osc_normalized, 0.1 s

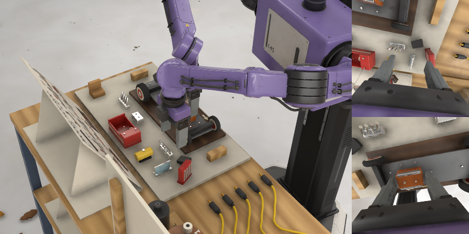R 416 -64 873, 1 0 -100, 13 -99 0, 67. L 519 68 905, 0 0 -100, -14 99 0, 68. Base. Camera 969 1025 1914, -32 -67 -67, -90 43 0

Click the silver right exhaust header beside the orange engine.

[0.066, -0.091, 0.055, 0.000, 0.000, 0.000, -0.43, 0.003, -0.011, -0.013, 0.000, 0.000, 0.000, -0.45, 0.000, 0.000, 0.000]
